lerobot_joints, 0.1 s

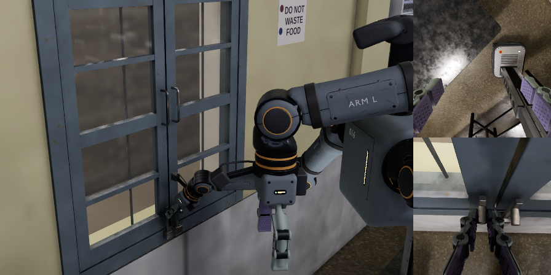R joints 11 34 71 5 -52 -135, 568 -566 945, 47 -47 -74, -71 -71 0, 13. L joints 3 143 113 141 -75 14, 402 337 1347, 0 0 -100, 0 -100 0, 106. Torso joints 879. Camera 556 1000 1766, -7 -94 -32, -100 7 0
{"right_j1.pos": 11.2, "right_j2.pos": 34.1, "right_j3.pos": 71.1, "right_j4.pos": 4.8, "right_j5.pos": -52.4, "right_j6.pos": -134.7, "right_grip.pos": 12, "left_j1.pos": 2.9, "left_j2.pos": 142.6, "left_j3.pos": 113.1, "left_j4.pos": 141.0, "left_j5.pos": -74.6, "left_j6.pos": 14.3, "left_grip.pos": 100, "t1.pos": 878.8}

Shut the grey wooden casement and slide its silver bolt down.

{"right_j1.pos": 11.8, "right_j2.pos": 33.3, "right_j3.pos": 69.4, "right_j4.pos": 4.1, "right_j5.pos": -51.0, "right_j6.pos": -134.9, "right_grip.pos": 0, "left_j1.pos": 2.7, "left_j2.pos": 142.7, "left_j3.pos": 112.9, "left_j4.pos": 141.1, "left_j5.pos": -74.5, "left_j6.pos": 14.2, "left_grip.pos": 100, "t1.pos": 878.8}
